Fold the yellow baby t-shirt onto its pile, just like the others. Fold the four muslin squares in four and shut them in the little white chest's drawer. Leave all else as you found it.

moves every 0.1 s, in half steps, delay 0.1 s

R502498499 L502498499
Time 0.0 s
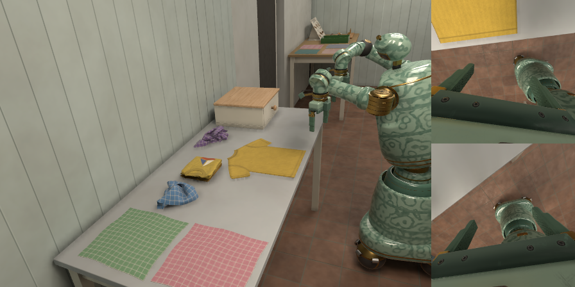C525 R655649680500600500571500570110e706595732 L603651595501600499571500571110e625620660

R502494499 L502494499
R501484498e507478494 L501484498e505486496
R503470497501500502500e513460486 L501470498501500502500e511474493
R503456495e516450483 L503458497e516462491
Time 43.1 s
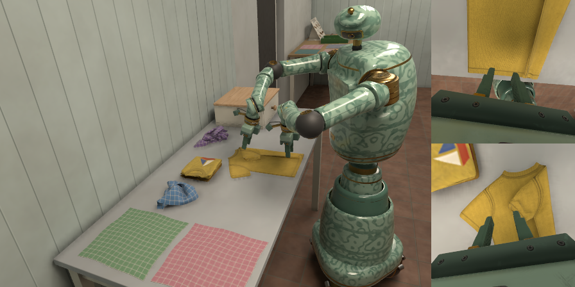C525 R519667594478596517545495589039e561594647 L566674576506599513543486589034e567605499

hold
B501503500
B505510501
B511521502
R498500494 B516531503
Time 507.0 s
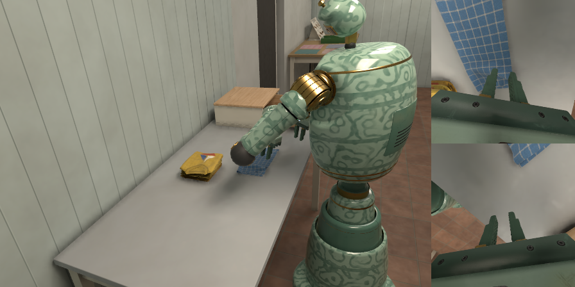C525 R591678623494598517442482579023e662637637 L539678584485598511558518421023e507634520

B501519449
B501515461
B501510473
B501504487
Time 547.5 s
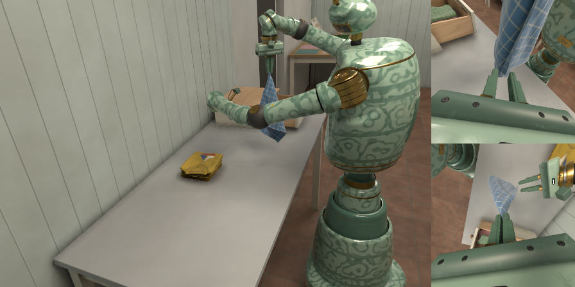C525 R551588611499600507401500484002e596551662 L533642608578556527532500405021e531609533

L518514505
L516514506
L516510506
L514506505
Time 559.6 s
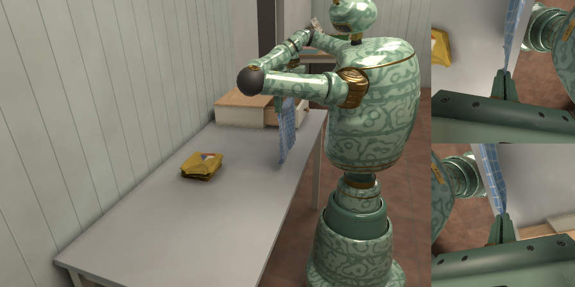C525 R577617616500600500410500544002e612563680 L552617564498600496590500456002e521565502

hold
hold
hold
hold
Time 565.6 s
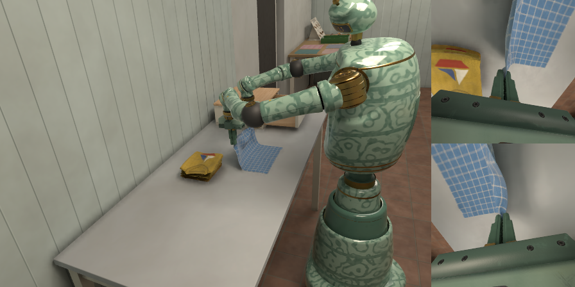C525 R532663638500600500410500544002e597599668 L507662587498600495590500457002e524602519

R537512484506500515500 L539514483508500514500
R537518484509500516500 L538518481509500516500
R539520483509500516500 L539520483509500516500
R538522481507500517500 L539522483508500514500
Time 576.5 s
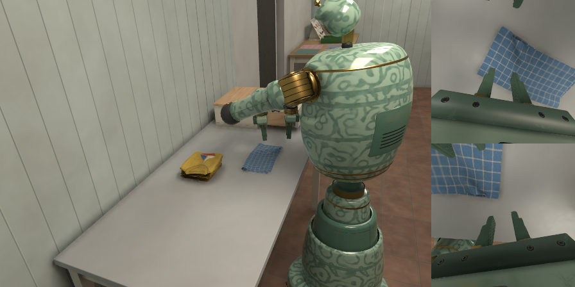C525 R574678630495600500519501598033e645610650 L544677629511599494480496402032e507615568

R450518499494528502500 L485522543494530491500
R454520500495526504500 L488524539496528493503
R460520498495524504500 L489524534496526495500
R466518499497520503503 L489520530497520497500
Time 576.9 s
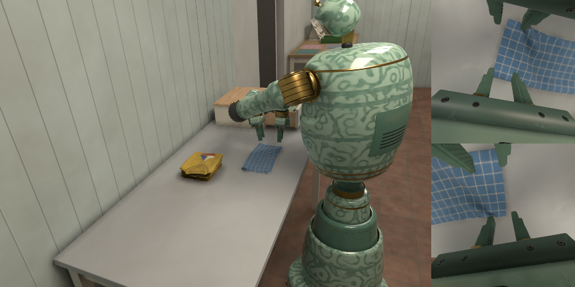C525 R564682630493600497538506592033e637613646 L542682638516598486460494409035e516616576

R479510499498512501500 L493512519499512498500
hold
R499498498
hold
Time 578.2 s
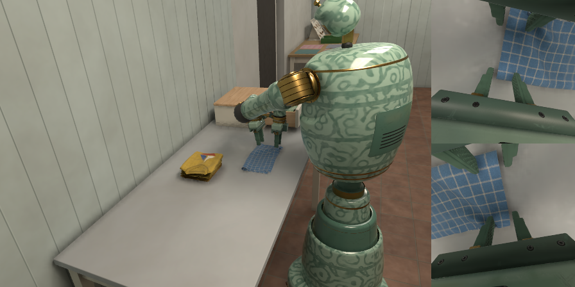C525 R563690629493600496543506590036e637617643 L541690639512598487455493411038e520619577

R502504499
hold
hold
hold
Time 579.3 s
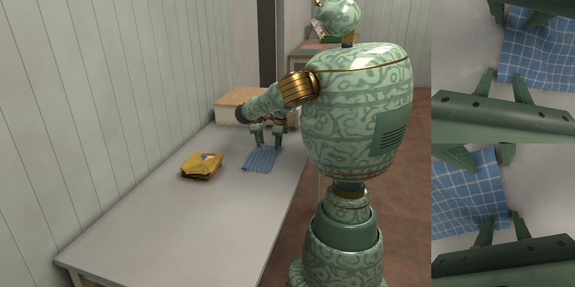C525 R563691629492600497543507590036e637618643 L541692638511599487456494411038e520620577

L502508499
L502506499500500500500
R500504500
hold
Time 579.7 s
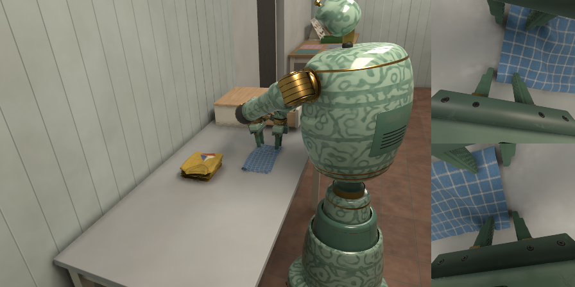C525 R563691629492600497543506590036e637618642 L541692638511599488456494411038e520620576

hold
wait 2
R499506498498500501496 L499504498498500501495
R498506494 L498504494
R497504490498500501495 L498504492498500501491
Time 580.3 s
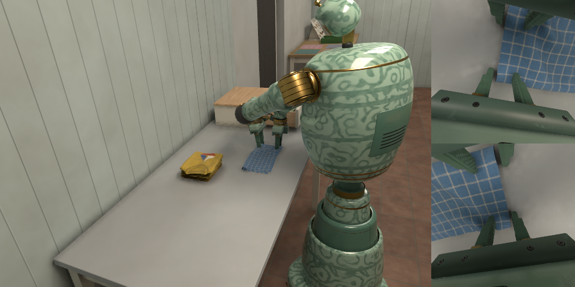C525 R563691630492600497543506590033e637618642 L541692638511599488456494411033e520620576

R495504489 L497504490
R495504489496500501494 L497506490498500501494
R495504489 L497504490
R498502492496500501494 L495504491496500501495
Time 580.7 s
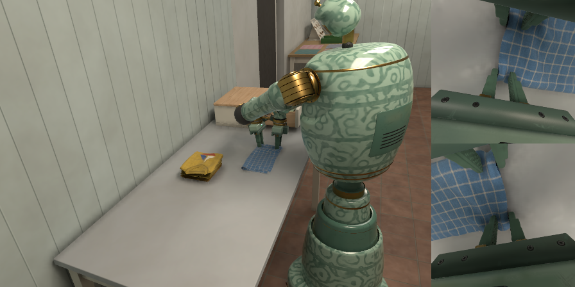C525 R563691628493600496543507590023e636618642 L540692637511599487456493411022e519620576

R497504490 L495506491
R498504494 L496506495496502501500
R499504496499500502500
L498506494498500501500
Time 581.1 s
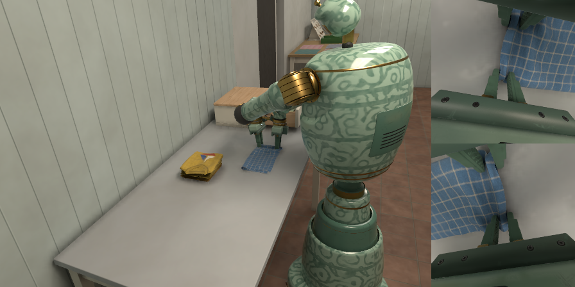C525 R562691627491600495543508590018e636619642 L540692636510598485455492411018e519620576

R499504496
hold
R498504494498500501495 L496506493498500501495
R497504490496500499500 L495506489496500501500
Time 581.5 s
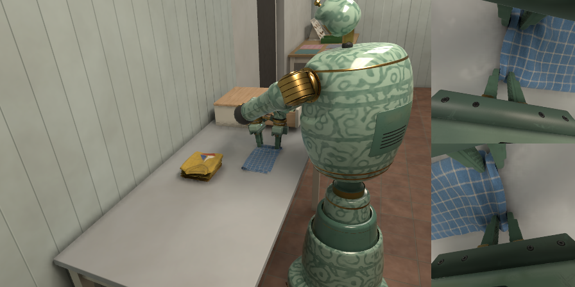C525 R562691627491599495543509590013e636619642 L540692636510598486455492411014e519620576

R497504490496502499493 L493506489496500501493
R498504494498500501493 L496506493496500501493
L496504495498500501495
L497506497498500501495
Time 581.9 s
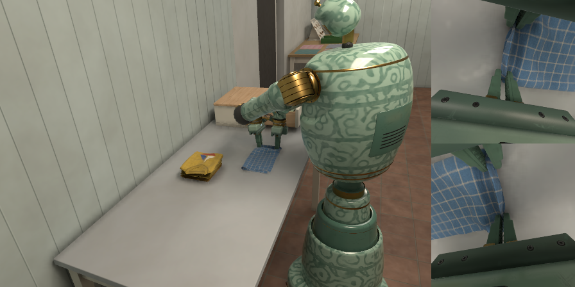C525 R562691626491599493543510590004e636619641 L539692635510598484455490411009e519620575

hold
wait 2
R500506500 L499504498
hold
L498506499
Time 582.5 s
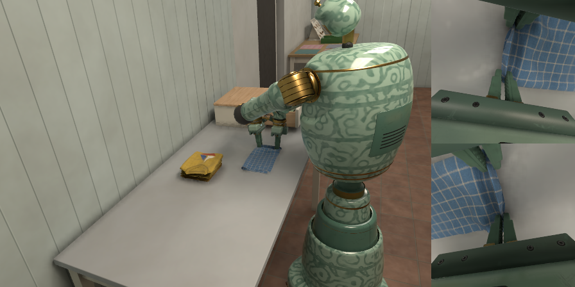C525 R562691626491599493543510590004e636619641 L539692635510598484455490411009e519620576

hold
R502504499
hold
hold
R502506499
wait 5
L498504499
hold
L498506499
hold
R502504499
hold
R500506500
hold
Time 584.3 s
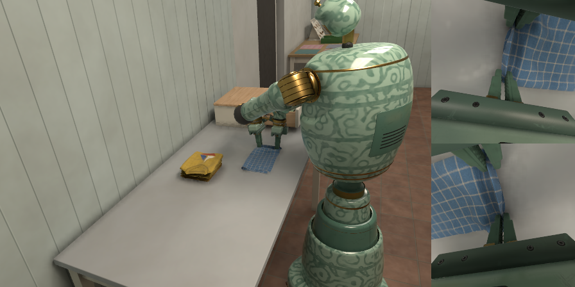C525 R562691626491599493543510590004e636619641 L539692635510598484455490411009e519620576

hold
hold
hold
hold
R502504499
hold
hold
R502506499
L498504499
hold
L499506498
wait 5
R502504499
hold
R500506500
L498504499
hold
R502504499 L499506498
hold
hold
R502506499
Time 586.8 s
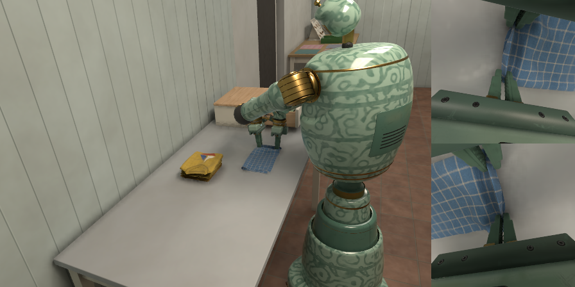C525 R562691626491599493543510590004e636619641 L539692635510598484455490411009e519620576

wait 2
R502502499503500497500 L497502497503500497500
R501500498505502496500 L497500497507500496500
R499496496509502495500 L497496497509500495500
R499490496511500495495 L497490497511498495500
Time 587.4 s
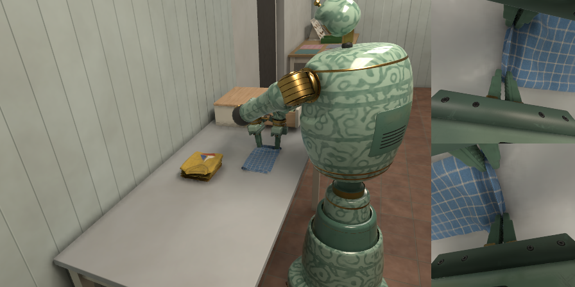C525 R562691625494600498544505590003e634618641 L539691635512599489455495411009e516621573

R499486496513500494500 L499484496513498494500
R501482496513500494500 L499482496513498494500
R498476494509500495500 L498478494509500495500
R498472494505500496500 L498472494505500496500
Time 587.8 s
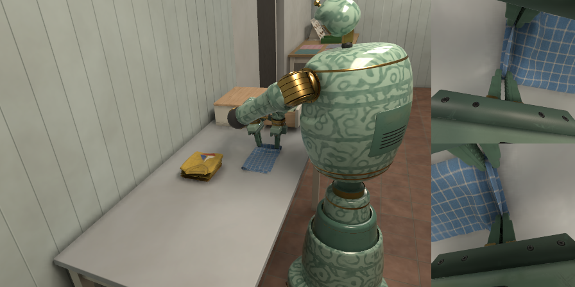C525 R561687625497600505544497590002e631615641 L539688634516599496456504410009e511621568

R498468494 L498466494
R498466494 L498466494
R499466496 L498466494
R499466496 L498466494498500501500
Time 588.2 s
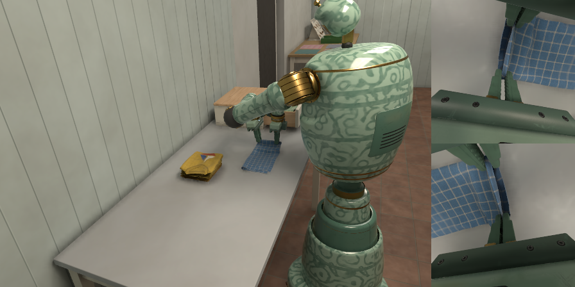C525 R561680624497600506544496590002e630611643 L538680633516599497456505410009e507618566

R501468496 L499468496
R499470496498500501500 L499472496
R499476498 L499476496
R499480498 L499480496
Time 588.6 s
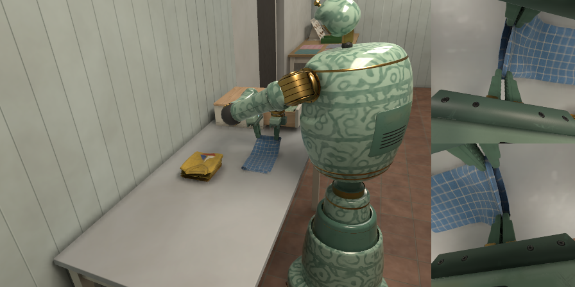C525 R560674623497600505544497590002e629608644 L538675632516599497456504410009e505615566

R501486498 L499486498
hold
hold
hold
R500500500
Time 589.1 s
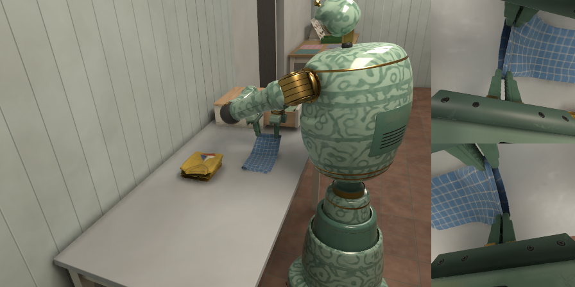C525 R560673623497600505544497590002e629607644 L538673632516599497456504410009e505614566

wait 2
R500498500493500504510
R500496500484500509515
R502496501480500512500
R503494503480500512505
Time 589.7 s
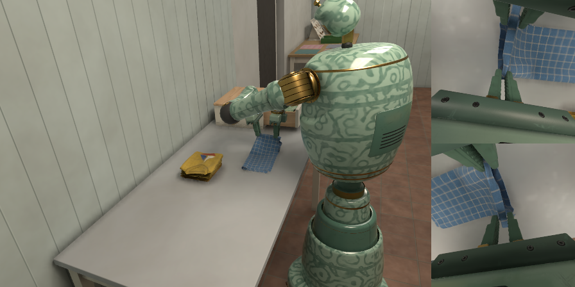C525 R560672623492600496544507590017e634609646 L538673632516599497456504410009e505614566

R502492501482500509500
R501490502482500509504
R503492503480500510500
R505494503478500510504
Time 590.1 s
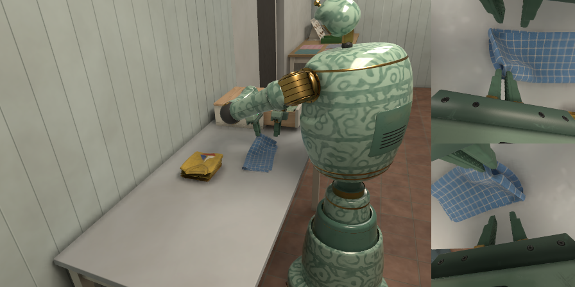C525 R561671624485597482543523587026e640611647 L538673632516599497456504410009e505614566

R505494505478500510500
R505494505478500510500
R505494505478500510500
R504496505480500510504
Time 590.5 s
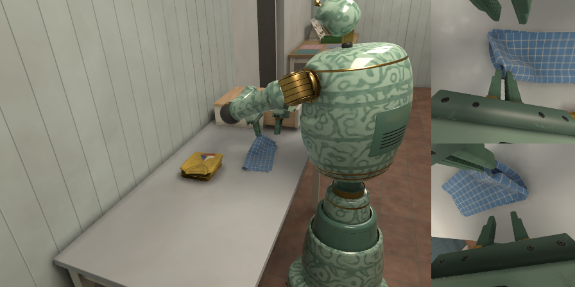C525 R562670625478592467540540582030e646615648 L538673632516599497456504410009e505614566

R503496503480500510500
R503498503480500510500
R503498503
R502498501495500504500
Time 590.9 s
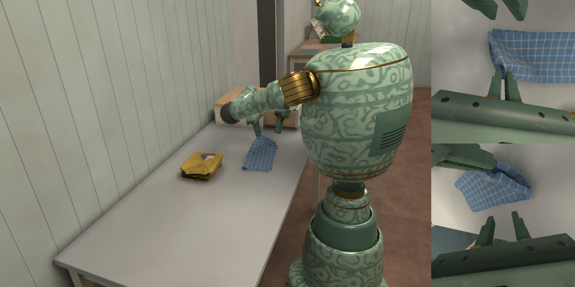C525 R562669626472585456537552577034e650618647 L538673632516599497456504410009e505614566

hold
R499500498500500500500
R500500500 L502498499499500502500
R505500503505496505500 L502496499499496504500
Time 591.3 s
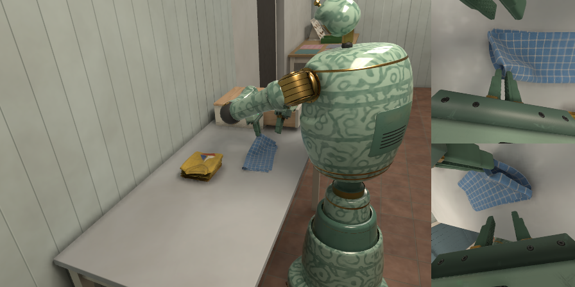C525 R562669626472585455537553576034e650618647 L538673632516599496456504410009e505614566

R508500506508492512500 L502492499501492504500
R510498508511490516500 L501490498502488506500
R511498509511490518500 L503490495500486506500
R511498511512488520500 L503488495500486508500
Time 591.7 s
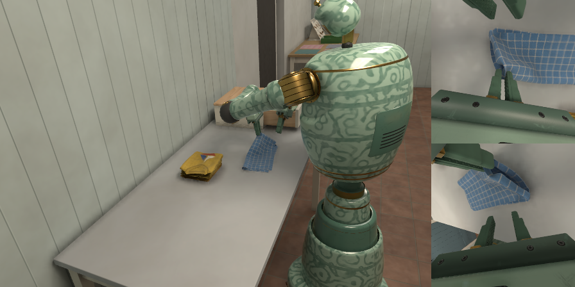C525 R564669627467585458528551581034e655620647 L538672632513599498462503407009e504613566

R511498511514488521500 L503486495500484508500
R513498511515488523500 L503484495500484508500
R514498513515486525500 L503484495500482508500
R514498515515486525500 L505484495499482511500
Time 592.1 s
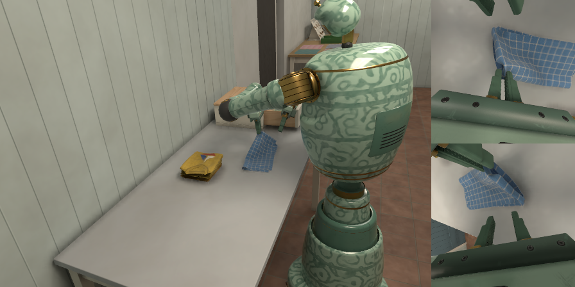C525 R567669630456582464510545589034e664623646 L539669631506600499475501403009e503610567

R514498513516484527497 L505482495499482511500
R516498512516484527500 L506482492501480510500
R516498512518484526500 L504482493501478510500
R514500515518486526500 L504482493499476511500
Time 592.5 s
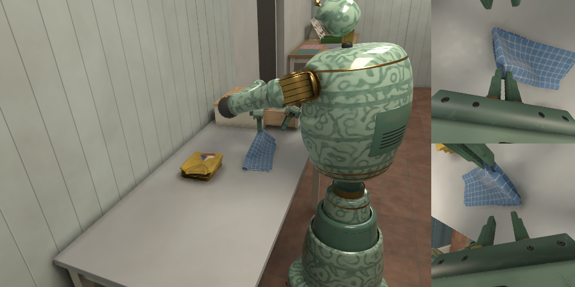C525 R570669633445577468492534594031e673626644 L540665630498600500489500401009e503607569

R514500513516486527500 L504480493498476509500
R516502512515486525500 L506482492498476509500
R516504512515486525500 L506482492498478509500
R513506511515486523500 L506482492499478511500
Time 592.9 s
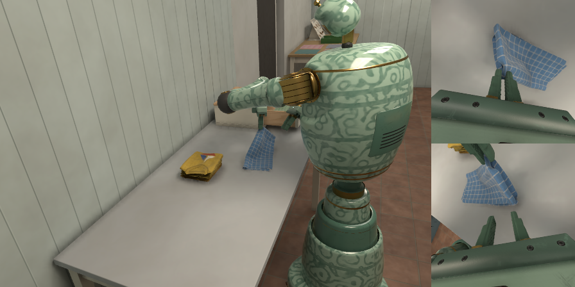C525 R573669635436570470479522595031e681629640 L540662629492600498505499400009e503602571

R513506511515488523500 L504482493499478511500
R511504509514488521500 L504484493498480509500
R513506509512488520500 L504486493500484506500
R510504508511490518500 L504486493500484506500
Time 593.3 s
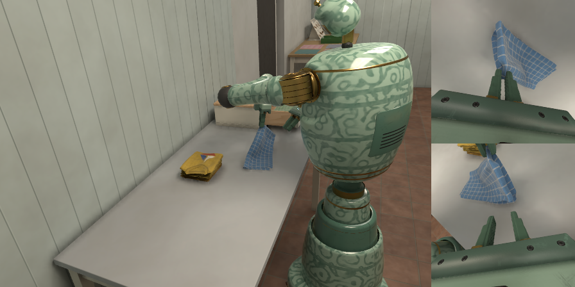C525 R575670638428563470467508594031e686631637 L541658627486599496520499402009e504597574

R508504506508492514500 L502488493500486506500
R505502503505496509500 L501492498499492504500
hold
hold
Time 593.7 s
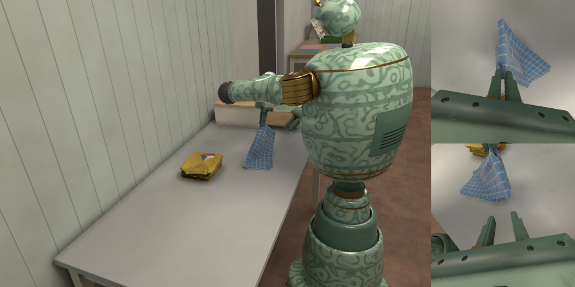C525 R577671639424557469463500593031e688632635 L542656627482598495528500404009e505595575

hold
hold
hold
hold
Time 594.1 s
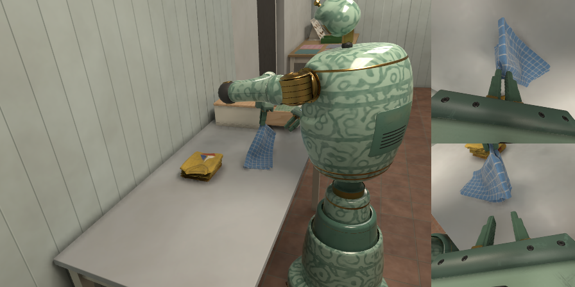C525 R577671639424557469463500593031e688632635 L542656627482598495527500404009e505595575

hold
hold
hold
hold
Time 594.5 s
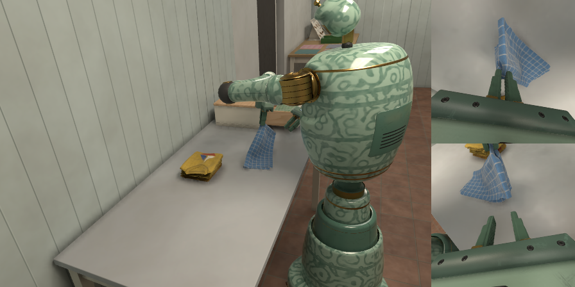C525 R577671639424557469463500593031e688632635 L542656627483598495527500404009e505595575

hold
R502500499500498500500 L500498500498506501500
R500498500 L501498502494514500500
L500496506492518500500
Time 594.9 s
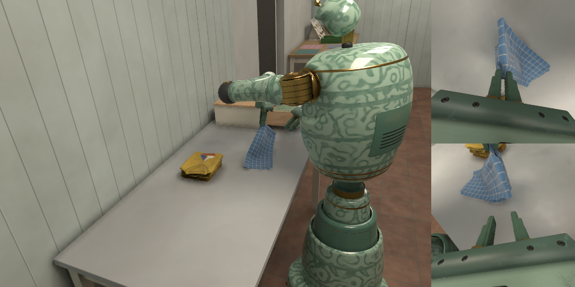C525 R577671639424558469462500592031e688632635 L542656627482598494525499403009e505595576

R500496500 L500494506490520501500
R500496500500498500500 L500492506490524503500
R500494500 L500490506490526503500
R498492501500498500500 L500488506488526501500
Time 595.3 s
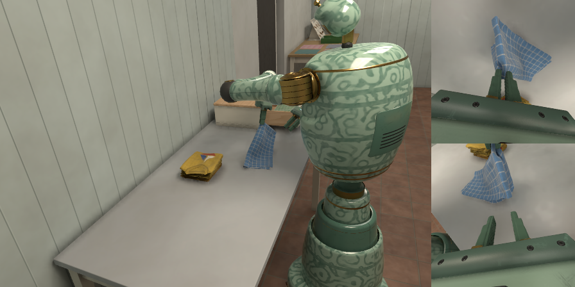C525 R577671639425557468461500592031e687632636 L542655628480597490509492401009e508594578

R499490502500498500500 L497486505486526502500
R497488503 L499484504486528502500
R497488503502498499500 L499484504486530502500
R499486502502496499500 L499482502488530503500
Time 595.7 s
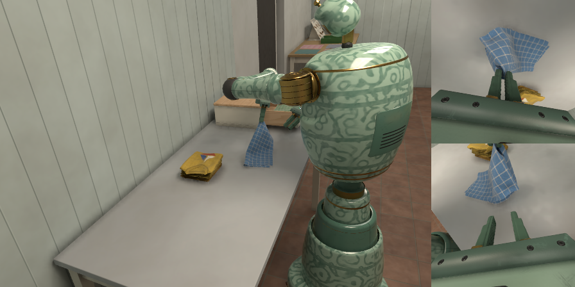C525 R576669640425558467460500592031e686631637 L541652630477596485489482402009e511592581

R499486502500496500500 L501480502491530505500
R497484503500494500500 L501476502495530504500
R495480504500494500500 L499472504497530505500
R493478506500494500500 L499468502497530505500
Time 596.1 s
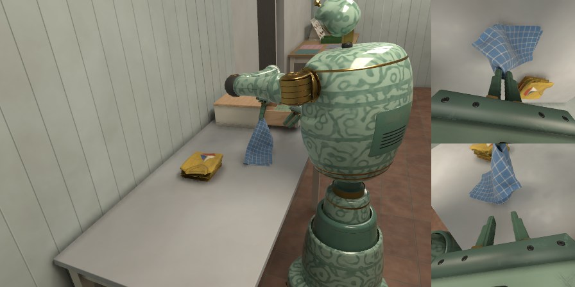C525 R575665641427558465456500590031e685629638 L541647630470594485466475409009e512589583

R495478505500494500500 L501468502495528505500e503488503
R496476507500494500500 L501466502497526505500
R496476507500496500500 L502468501497524505500
R495478505500496500500 L502468499499520502500
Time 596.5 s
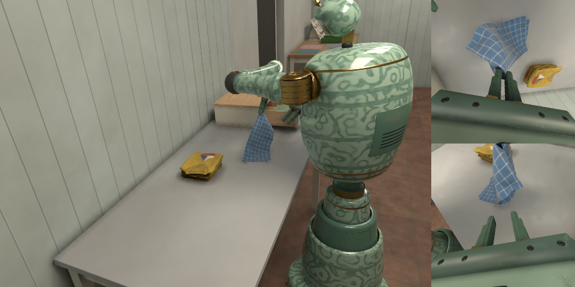C525 R575661642428558462453500588031e683627641 L541641631465593489451472417009e512586583

R495482505500496500500 L502474499499518502500
R497488503 L500482500
hold
hold
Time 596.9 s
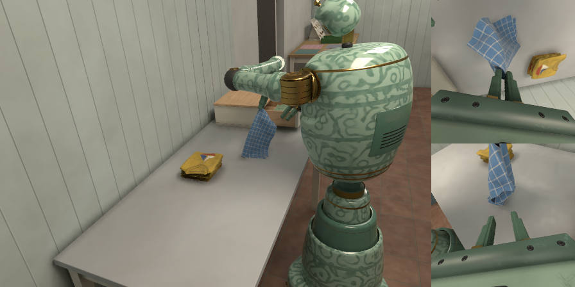C525 R574658643429558460451500587031e682626642 L541637631463592492444471423009e512583583

L499500498500500500500
hold
hold
hold
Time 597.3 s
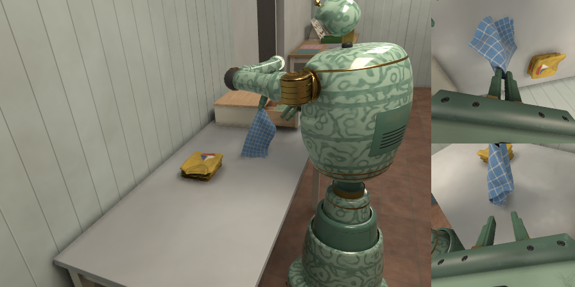C525 R574658643429558460451500587031e682626642 L541637631463592492444471423009e512583583

hold
hold
hold
hold
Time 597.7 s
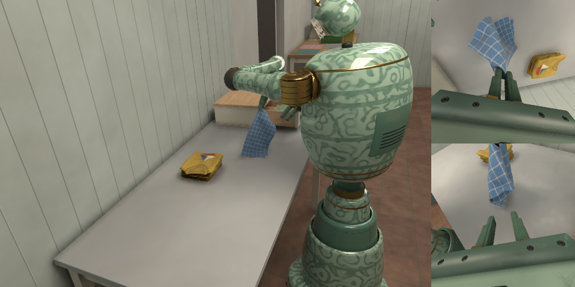C525 R574658643429558460451500587031e682626642 L541637631463592492444471423009e512584583

hold
hold
hold
hold
hold
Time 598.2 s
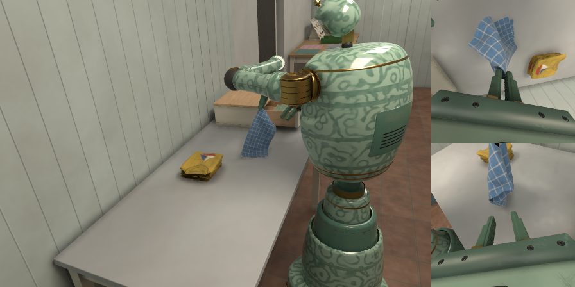C525 R574658643429558460451500587031e682626642 L541637631463592492444471423009e512584583

hold
R501494502500498500503 L502492499502506501500
R499488502 L502486499505514505500
R499482502500498500500 L502484499507518504500
R499482502500498500500 L502482499507518504500
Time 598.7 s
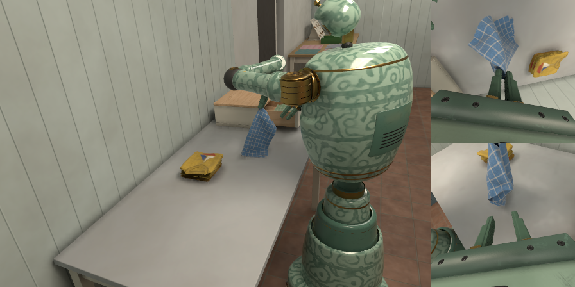C525 R574656644429558460450500587034e681625643 L542635631461592497439471426009e511583583

R499480504500498500500 L504482499508518506500
R499480504500498500500 L504480499510520508500
R499480504500496500500 L504478499510522508500
R497480505 L504478499510522506500
